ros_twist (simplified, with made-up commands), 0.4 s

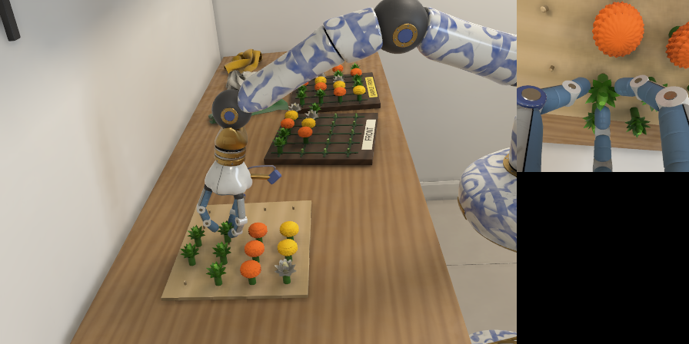R 699 90 53, 18 3 -98, 34 94 9, 30, tips 0 -23 146, 19 11 145, -20 11 145. Base. Camera 469 1045 663, 14 -88 -45, -99 -10 -11

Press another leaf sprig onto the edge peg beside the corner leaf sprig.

twist: {linear: {x: -0.022, y: -0.061, z: 0.101}, angular: {x: 0.00, y: 0.00, z: 0.00}}
gripper: {position: 0.015}
thumb: {thumb_x: 0.000, thumb_y: 0.000, thumb_z: 0.000}
index: {index_x: 0.000, index_y: 0.000, index_z: 0.003}
middle: {middle_x: 0.000, middle_y: 0.000, middle_z: 0.000}
cmd_vel: {linear: {x: 0.000, y: 0.000}, angular: {z: 0.000}}
